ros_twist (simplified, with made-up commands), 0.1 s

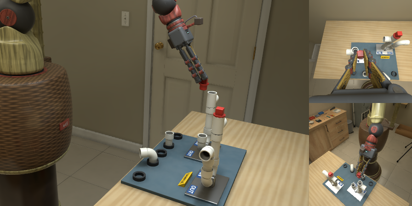R 665 155 306, 55 -6 -83, -10 -100 1, 21. Camera 800 -898 585, -26 90 -35, 96 29 4

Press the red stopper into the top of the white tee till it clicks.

twist: {linear: {x: 0.075, y: 0.055, z: -0.018}, angular: {x: 0.01, y: -0.02, z: 0.05}}
gripper: {position: 0.000}
